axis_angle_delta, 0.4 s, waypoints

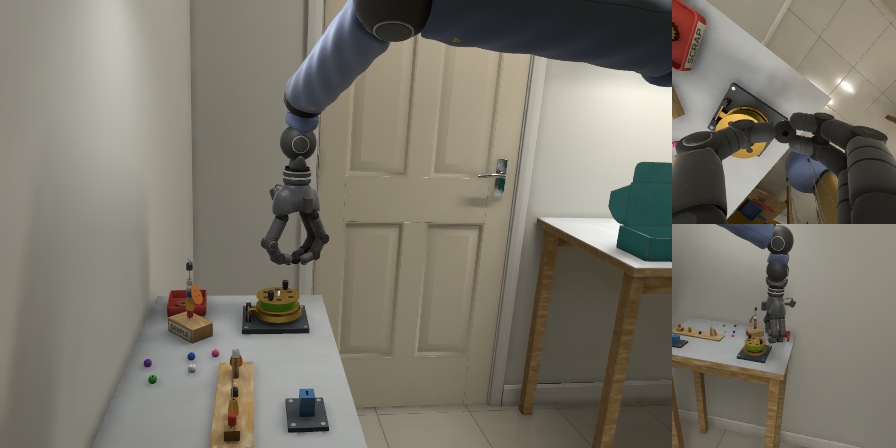R 609 -798 106, 0 0 -100, -96 -29 0, 15, tips 0 -21 158, 15 16 159, -15 17 160. Base. Camera 1007 336 505, -39 -89 -25, -92 39 5

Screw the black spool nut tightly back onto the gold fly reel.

position: 0.9 1.1 -0.2; rotation: 0.00 0.01 1.00 16.9; gripper: 0.0; thumb: 0.0 0.4 -0.1; index: 0.0 -0.3 -0.1; middle: 0.0 -0.5 -0.3
base: 0.0 0.0 0.0
